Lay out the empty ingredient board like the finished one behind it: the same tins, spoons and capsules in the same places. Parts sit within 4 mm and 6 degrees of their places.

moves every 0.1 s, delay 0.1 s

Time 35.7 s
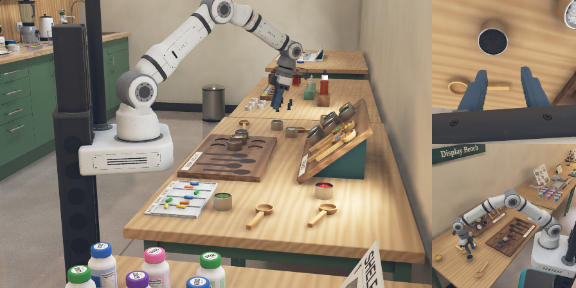C515 R559619803474596498508500400049e503522760

R505524506
R501513501
hold
hold
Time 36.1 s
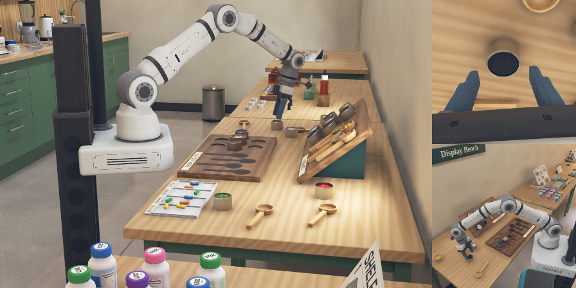C515 R560625805474597498508500400063e505526762

hold
R500511500
R500522501
R500524501
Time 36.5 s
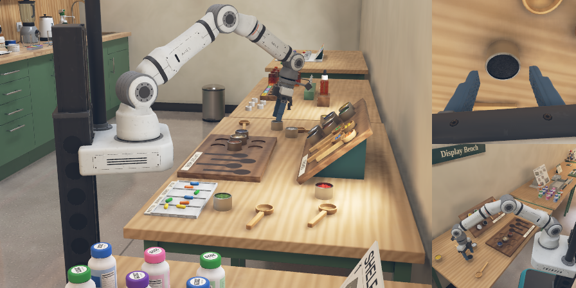C515 R560630805474597498508500400063e506528762

R500517501
R499509500
hold
hold
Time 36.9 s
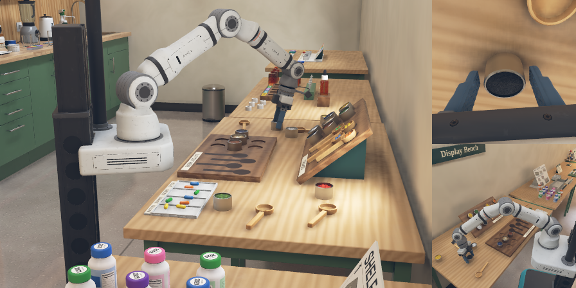C515 R560635805474597498508500400063e508530763

hold
hold
R500500500500500500479
hold
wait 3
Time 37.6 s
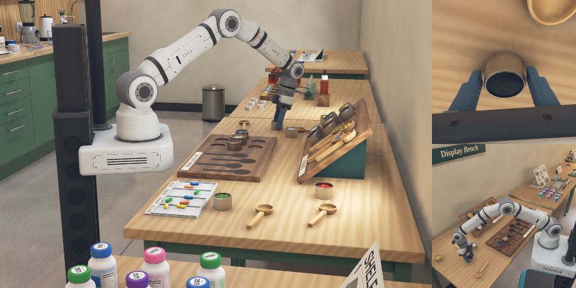C515 R560635805474597498508500400047e508530763

hold
R500497499
R499486499500500500494
R498473498
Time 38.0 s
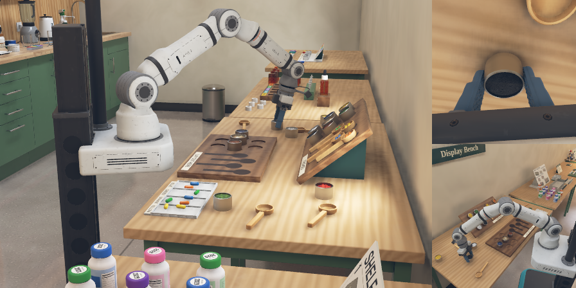C515 R560634805474597498508500400047e507530763

R493461491
R486457482
R478462472
R471473464
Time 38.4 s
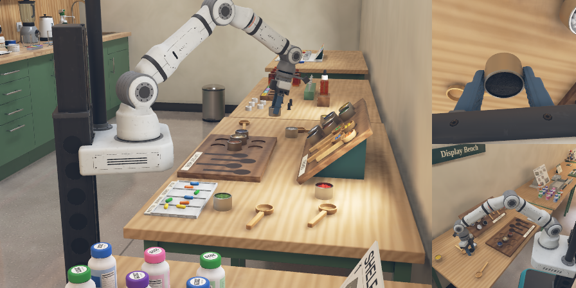C515 R554616798475597498507500400047e499515756

R468485460
R466493458
R466498457
R465500456
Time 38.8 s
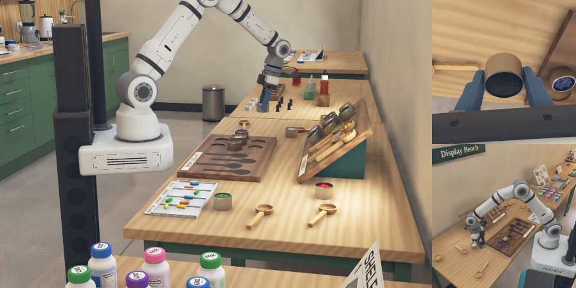C515 R542612782474597498507500400047e491504747

R465500456
R465499457
R466499457
R466500457
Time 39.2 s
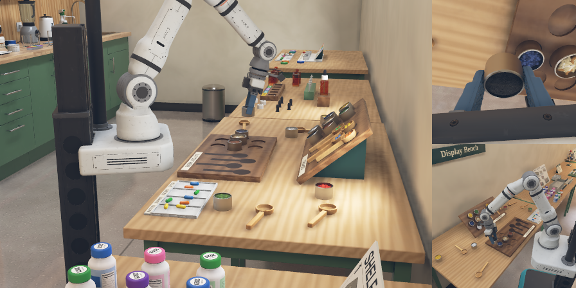C515 R525612761474597499507500400047e477492734

R466501457
R466501457
R466505457
R467511459
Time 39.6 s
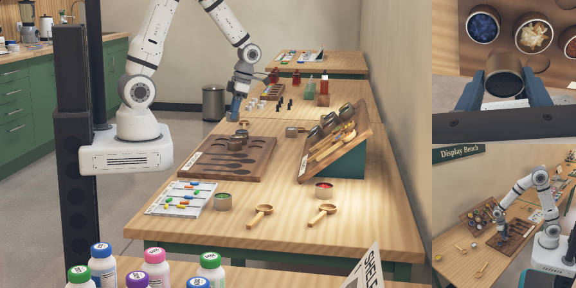C515 R510613742474597499507501400047e466486725

R473521465
R479529473
R487530483
R494525493
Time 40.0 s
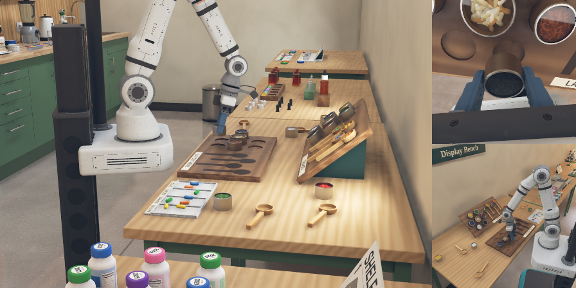C515 R501624730474597498507500400047e469487722

R499514498
hold
hold
hold
